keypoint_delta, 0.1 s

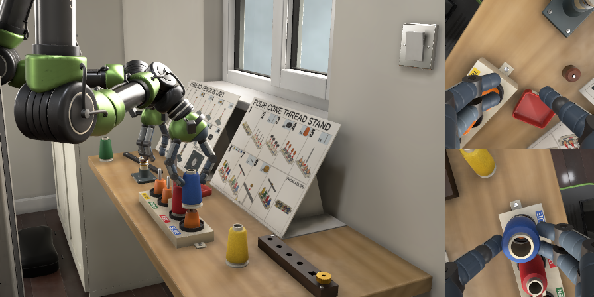R -68 368 1063, 8 95 -30, -97 0 -25, 32, tips 0 -25 145, 12 25 146, -12 24 146. L -190 392 1352, 0 100 0, 50 0 86, 42, tips 0 30 145, 12 -29 146, -12 -29 146. Base. Camera 513, 0 27 96, 100 -1 0

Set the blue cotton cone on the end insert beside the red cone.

R499531500487501497515501504t500512496i500490497m500490497 L500500500502500504497500496t500499500i500500500m500500500 B500500500
